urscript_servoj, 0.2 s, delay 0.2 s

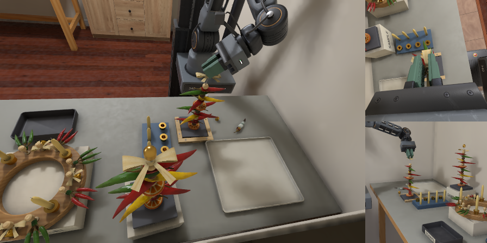R joints -6 3 106 -45 80 -73, 444 -94 1104, 1 -70 -71, -100 -1 0, 12. Torso joints 440. Base. Camera 854 -262 1392, -59 18 -78, 13 98 13
servoj([-0.1009, 0.0589, 1.8478, -0.7935, 1.3950, -1.2654])
rq_move(223)
set_torso([0.440])
set_base([0.000, 0.000, 0.0000])

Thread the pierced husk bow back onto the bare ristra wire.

servoj([-0.1008, 0.0828, 1.9034, -0.8049, 1.3403, -1.2069])
rq_move(185)
set_base([0.000, 0.000, 0.0001])
